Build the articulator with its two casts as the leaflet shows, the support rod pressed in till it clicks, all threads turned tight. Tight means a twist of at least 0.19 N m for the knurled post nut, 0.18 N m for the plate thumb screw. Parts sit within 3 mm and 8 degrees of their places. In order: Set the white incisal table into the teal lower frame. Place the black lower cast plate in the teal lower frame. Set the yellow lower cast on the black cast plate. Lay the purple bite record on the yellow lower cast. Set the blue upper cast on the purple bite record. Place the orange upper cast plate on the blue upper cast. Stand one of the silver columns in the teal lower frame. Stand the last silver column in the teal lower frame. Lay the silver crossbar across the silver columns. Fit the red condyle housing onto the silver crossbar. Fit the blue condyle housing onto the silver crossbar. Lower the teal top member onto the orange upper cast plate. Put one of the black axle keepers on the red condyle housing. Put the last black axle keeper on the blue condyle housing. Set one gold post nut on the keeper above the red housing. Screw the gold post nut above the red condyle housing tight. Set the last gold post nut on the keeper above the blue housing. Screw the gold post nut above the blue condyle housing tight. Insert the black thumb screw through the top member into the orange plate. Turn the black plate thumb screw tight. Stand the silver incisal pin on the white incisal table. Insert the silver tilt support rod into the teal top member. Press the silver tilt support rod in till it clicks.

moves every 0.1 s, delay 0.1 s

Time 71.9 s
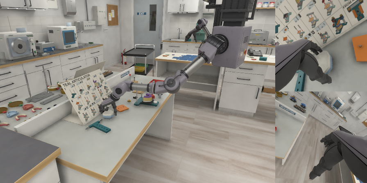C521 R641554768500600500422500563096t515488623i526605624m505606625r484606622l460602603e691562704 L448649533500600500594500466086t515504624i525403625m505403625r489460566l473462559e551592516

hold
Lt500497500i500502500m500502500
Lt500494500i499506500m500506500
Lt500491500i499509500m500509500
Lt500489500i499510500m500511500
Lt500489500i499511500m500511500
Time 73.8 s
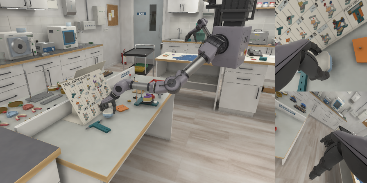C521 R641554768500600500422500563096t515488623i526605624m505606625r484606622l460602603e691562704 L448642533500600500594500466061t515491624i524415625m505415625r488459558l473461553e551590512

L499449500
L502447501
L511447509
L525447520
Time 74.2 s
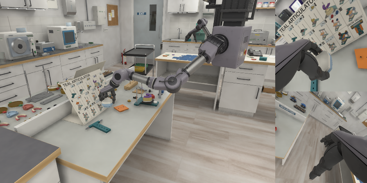C521 R641554768500600500422500563096t515488623i526605624m505606625r484606622l460602603e691562704 L450618535500600500594500466061t515491624i524415625m505415625r488458556l472461551e550585504

L548464539
L568484555
L583497566
L586500569
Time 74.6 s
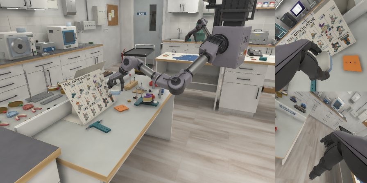C521 R641554768500600500422500563096t515488623i526605624m505606625r484606622l460602603e691562704 L470608551499600499594500466061t515491624i524415625m505415625r488458556l472461551e558591500

L580500564501501499500
L569500556
L562502550
L557514547
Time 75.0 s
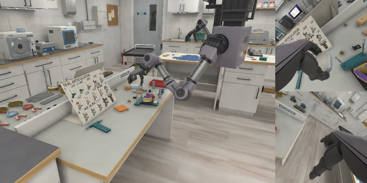C521 R641554768500600500422500563096t515488623i526605624m505606625r484606622l460602603e691562704 L502608577499600500594501466061t515491624i524415625m505415625r488458556l472461551e577614534

L547527538
L530536524
L514537511
L504532503
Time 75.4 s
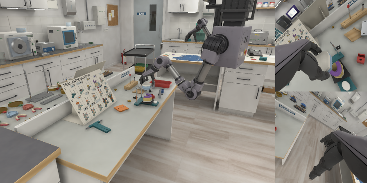C521 R641554768500600500422500563096t515488623i526605624m505606625r484606622l460602603e691562704 L518620590500600500594500466061t515491624i524415625m505415625r488458556l472461551e600619552

L502525501
L500513501
hold
L499500500
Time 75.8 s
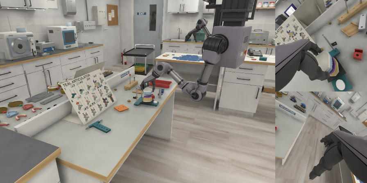C521 R641554768500600500422500563096t515488623i526605624m505606625r484606622l460602603e691562704 L519628590500600500594500466061t515491624i524415625m505415625r488458556l472461551e604620550

hold
L500500500
L500502501499499501500
L499505501
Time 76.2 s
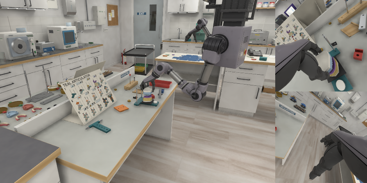C521 R641554768500600500422500563096t515488623i526605624m505606625r484606622l460602603e691562704 L518629590500600500594500466061t515491624i524415625m505415625r488458556l472461551e604620550

L499507501499499501500
L499506500
L500504500t503478498r500499500l500499499
hold
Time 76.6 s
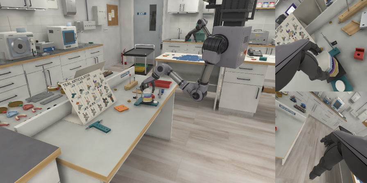C521 R641554768500600500422500563096t515488623i526605624m505606625r484606622l460602603e691562704 L518631591499600499594501467061t515491624i524415625m505415625r488458556l472461551e606620550

hold
Lt502479498i499510500m500510498
Lt501490499i500505500m500505499
L500501500500501500500t499500500i500500499m500500501
Lt500501500i500499500m500499500
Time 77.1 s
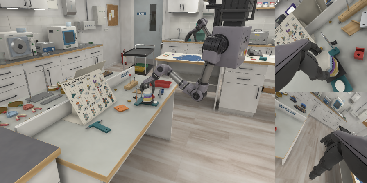C521 R641554768500600500422500563096t515488623i526605624m505606625r484606622l460602603e691562704 L518632591499600499594501466063t516492624i524415625m505415625r488457556l472460550e605620550

L500500500500500500500
L501500500500499500500t500501500i500499500m500499499
L500498500i500499500m500499500
L500488500t500505500i500495500m500495500r500501501l500501501
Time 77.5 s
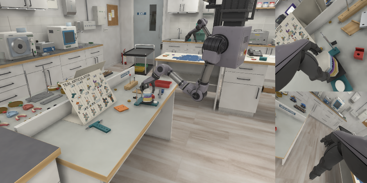C521 R641554768500600500422500563096t515488623i526605624m505606625r484606622l460602603e691562704 L518631591499600499594500467066t516494624i524413625m505413625r488457556l472460550e605620550

L500475500t500508500i501492500m500492500r500502505l500501504
L500464500t500510500i501490500m500490500r500503507l500501504
L496459499500501500500t500510500i501491500m500489500r500502507l500501504
L479463491500507500500t500510499i501493501m500489500r500501505l500501505
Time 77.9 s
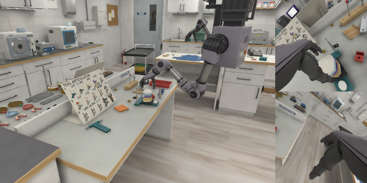C521 R641554768500600500422500563096t515488623i526605624m505606625r484606622l460602603e691562704 L518618591499600499594501466087t515504624i525402625m505402625r489460562l473461554e599618555

L460473481500513500500t500508499i501494500m500491500r500500503
L445485473500517500500i501495499m500495500r500500502l500501504
L439495471500519499500
L436501470500520499500
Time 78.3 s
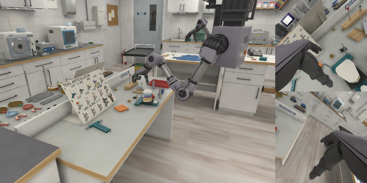C521 R641554768500600500422500563096t515488623i526605624m505606625r484606622l460602603e691562704 L497611581499600498584500446096t515512623i526397625m505394625r489460566l473462559e570610528

L429504466501522499500
L427510465502522499500
L442525471502516500500
L465540483502510500500
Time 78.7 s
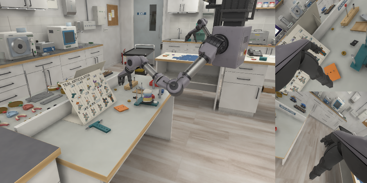C521 R641554768500600500422500563096t515488623i526605624m505606625r484606622l460602603e691562704 L469618567501600499564499423096t515512623i526398625m505394625r489460566l473462560e553593514

L484544492501505501500
L493538497
L499535499
L501535500
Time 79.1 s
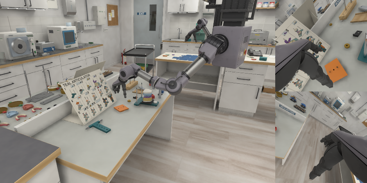C521 R641554768500600500422500563096t515488623i526605624m505606625r484606622l460602603e691562704 L466631566500600500562500421096t515512623i526398625m505394625r489460566l473462560e554595517

L500533499
L500531500
L500529500
L500523500
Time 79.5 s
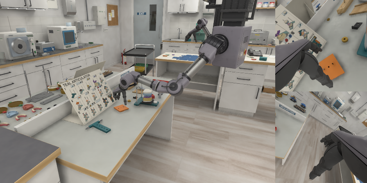C521 R641554768500600500422500563096t515488623i526605624m505606625r484606622l460602603e691562704 L467646566500600500562500422096t515512623i526398625m505394625r489460566l473462560e557598520

L500513500
L500504500
hold
hold
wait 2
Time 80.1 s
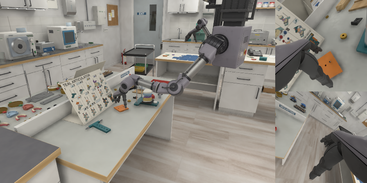C521 R641554768500600500422500563096t515488623i526605624m505606625r484606622l460602603e691562704 L466648566500600500562500422096t515512623i526398625m505394625r489460566l473462560e557599521

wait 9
L500501500
L500508500
L500515500
L501517501
L500514501
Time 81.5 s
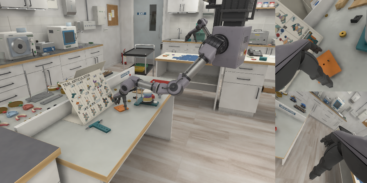C521 R641554768500600500422500563096t515488623i526605624m505606625r484606622l460602603e691562704 L467653566500600500562500422096t515512623i526398625m505394625r489460566l473462560e557600523

L500508500
hold
hold
hold
Lt500494501i500501500m500502500
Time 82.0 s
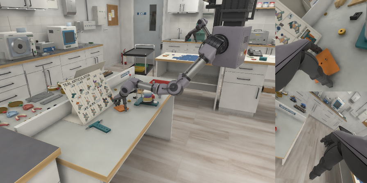C521 R641554768500600500422500563096t515488623i526605624m505606625r484606622l460602603e691562704 L467655566500600500562500422096t515512623i526398625m505394625r489460566l473462560e558600523

Lt500490501i500504500m500505500
Lt500488501i499506500m500509500
Lt499494500i499506499m500511500
Lt499500500i500497499m500511500
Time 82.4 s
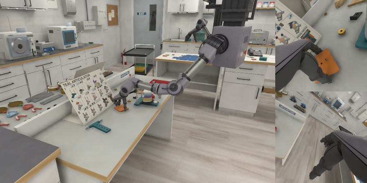C521 R641554768500600500422500563096t515488623i526605624m505606625r484606622l460602603e691562704 L467655566500600500562500422083t515502624i525404626m505404625r489460566l473462560e558600523

Lt500494501m500499500
Lt501486501i500499501m500501500r500500498l500500498
Lt501478501i500506501m500503500r500500497
Li500508501m500509500l500500497
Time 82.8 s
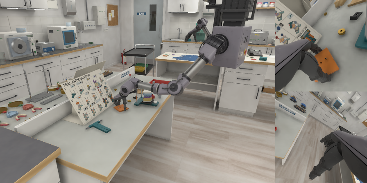C521 R641554768500600500422500563096t515488623i526605624m505606625r484606622l460602603e691562704 L467655566500600500562500422082t515498625i525400626m505401625r489460564l473462558e558600523

Li499509501m500512500r500500497
Lr500500497l500500498
Lt501483500l500500498
Lr500500497l500500498
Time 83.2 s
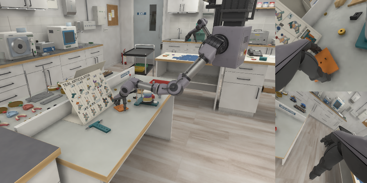C521 R641554768500600500422500563096t515488623i526605624m505606625r484606622l460602603e691562704 L467655566500600500562500422081t515498625i525402626m505402625r489460560l473462555e558600523

L500497500
L500487500r500499497l500499498
L499474500
L499462499
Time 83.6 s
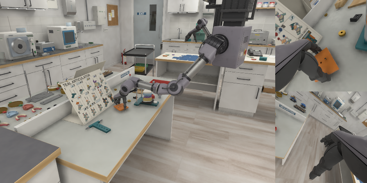C521 R641554768500600500422500563096t515488623i526605624m505606625r484606622l460602603e691562704 L467650566499600500562500422081t515499625i525402626m505402625r488459558l473462553e557599522

L500454499r500499499l500499498
L500451500
L500450501
L501448501500501499500t502482500r500499499l500499499
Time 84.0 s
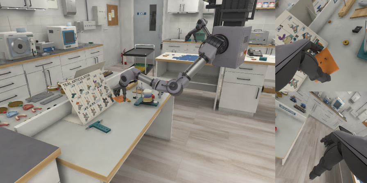C521 R641554768500600500422500563096t515488623i526605624m505606625r484606622l460602603e691562704 L467627566499600500562500422081t515499625i525402626m505402625r488458557l472461551e554595516

L507449502500504499500
L522452510500513500500
L540459518500523500500
L552478523500530499500
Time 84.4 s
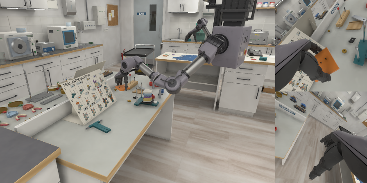C521 R641554768500600500422500563096t515488623i526605624m505606625r484606622l460602603e691562704 L475610570499600500547500412081t516498625i525402626m505402625r488457556l472460551e551590511

L558493525500533499500
L561499526501534499500
L561502527501534499500
L559506527501534499500
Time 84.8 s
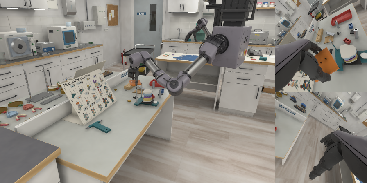C521 R641554768500600500422500563096t515488623i526605624m505606625r484606622l460602603e691562704 L503608582499600500496500400081t516498625i525402626m505402625r488457556l472460551e555593510

L557513526500533499500
L542525519500524499500
L525535511500514499500
L512535505501507499500t500483500
